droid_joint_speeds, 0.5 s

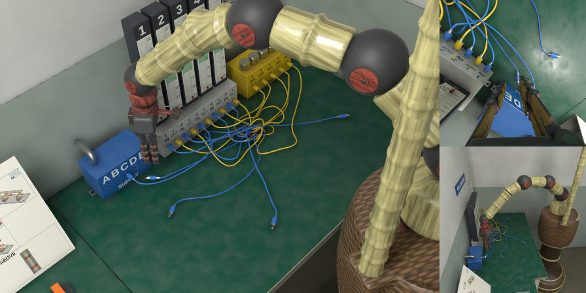R joints -39 53 21 61 2 43 -28, 607 481 100, 2 5 -100, -91 41 0, 32. Torso joints 330. Base. Camera -396 584 1186, 64 -20 -74, -36 -93 -6

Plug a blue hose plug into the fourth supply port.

[-0.05, 0.19, 0.02, -0.10, -0.06, -0.09, 0.22, 0.47, 0.000, 0.000, 0.000, 0.000]
